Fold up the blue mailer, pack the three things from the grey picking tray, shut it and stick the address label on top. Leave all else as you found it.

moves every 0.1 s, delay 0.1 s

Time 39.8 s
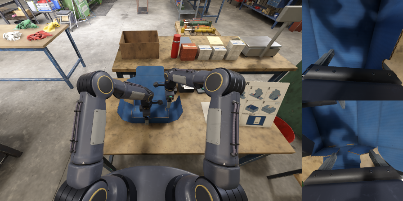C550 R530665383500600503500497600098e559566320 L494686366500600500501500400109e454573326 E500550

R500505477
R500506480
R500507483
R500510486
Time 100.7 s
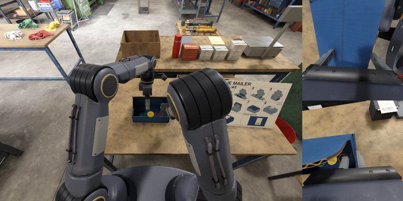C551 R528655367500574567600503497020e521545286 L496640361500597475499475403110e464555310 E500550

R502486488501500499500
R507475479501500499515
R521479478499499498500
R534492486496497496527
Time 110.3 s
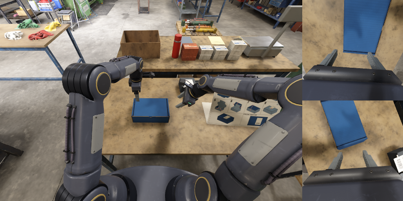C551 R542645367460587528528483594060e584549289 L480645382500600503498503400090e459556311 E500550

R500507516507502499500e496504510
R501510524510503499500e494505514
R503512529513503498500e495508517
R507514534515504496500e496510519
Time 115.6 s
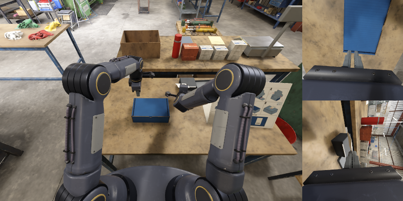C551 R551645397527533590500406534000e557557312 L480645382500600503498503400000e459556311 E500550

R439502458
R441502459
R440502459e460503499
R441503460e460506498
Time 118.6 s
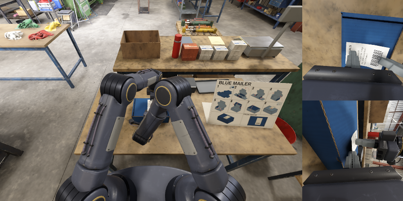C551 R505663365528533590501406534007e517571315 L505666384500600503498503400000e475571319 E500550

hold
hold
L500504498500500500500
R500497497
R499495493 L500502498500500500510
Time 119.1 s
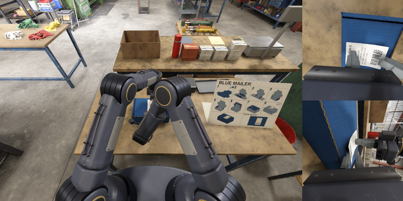C551 R505662365528533590501406534014e517571315 L505666384500600504499504400000e475570319 E500550

R497494488 L500494496
R497493485500500500505 L500485492500500500518
R502490484e503493496 L500483483
R510488486501500500516 L500489475500500500515
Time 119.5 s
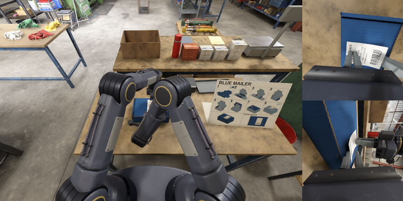C551 R504660360528533590501406534014e517568313 L505663382500600504499504400018e474566316 E500550

R520485490 L500496469
R525484493500500500500 L500501470
R519488496 L500508478
L500514489
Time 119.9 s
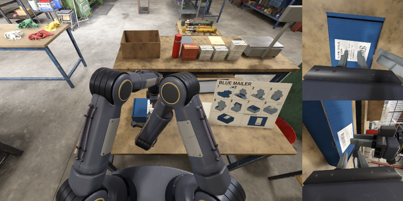C550 R512654356528533590501406534030e523562311 L505662370500600504499504400027e473560311 E500550

L499516496
L500513498
L500507499
hold
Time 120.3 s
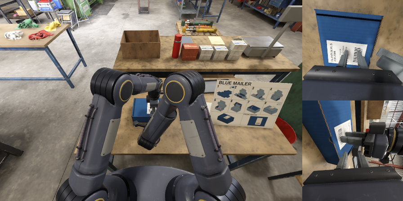C550 R512654356528533590501406534030e523562311 L505667369500600504499504400027e474561312 E500550

hold
hold
hold
R516494502501497501508 L498489498500500500503e501494494
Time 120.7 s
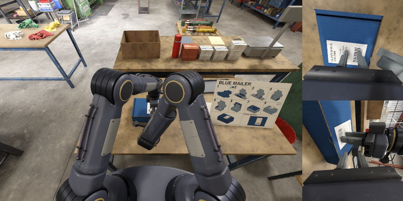C550 R512654356528533590501406534030e523562311 L505666369500600503499503400027e474561313 E500550

R532490504501494502516 L494473498500500500509
R541487505501493502500 L482465497
R540487504501493502519e543485497 L468470494500500500511
R538487504501493502500e545486495 L456477493
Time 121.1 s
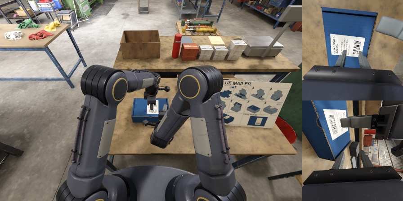C551 R526649358519532593500406533054e537556310 L498656368500600503498503400044e468554307 E500550

R539487505501493503508e547486491 L451479492499500500509
R538488505501494503500e545487488 L451481492
R538488505501494502508 L451481492499500501508
R538488505501493502500 L451481492499500501500
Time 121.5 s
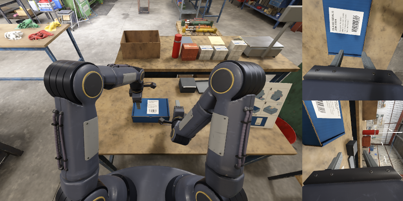C551 R542645361509532594501405532070e556550305 L478648365500600502498502400061e455547301 E500550

R537488504501493502500 L449480492499500500509
R523492501 L451481492498500500500
L453482492
R499499500 L470489495
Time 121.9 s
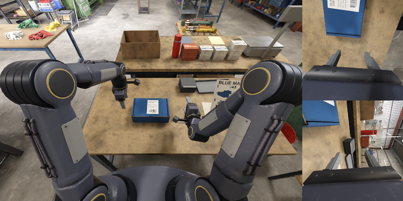C551 R553642362502531595500405531070e567547298 L456639362500600500498500400070e443543295 E500550

hold
L500499499
hold
hold
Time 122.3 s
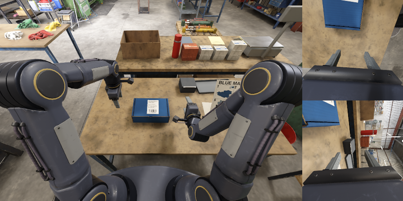C551 R553642362503531595500405531070e567547298 L455639362500600500498500400070e442543294 E500550

hold
hold
L500500499
hold
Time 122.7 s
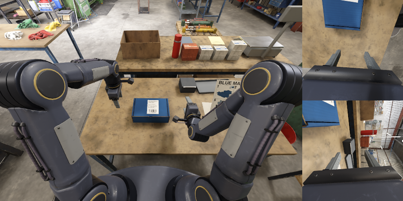C551 R553642362503531595500405531070e567547298 L455639362500600500498500400070e442543294 E500550

hold
hold
hold
hold
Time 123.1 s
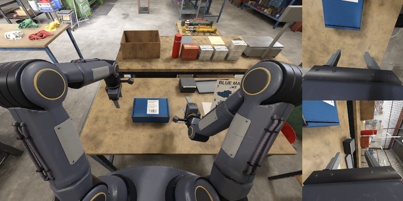C551 R553642362503531595500405531070e567547298 L455639362500600500498500400070e442543294 E500550

done
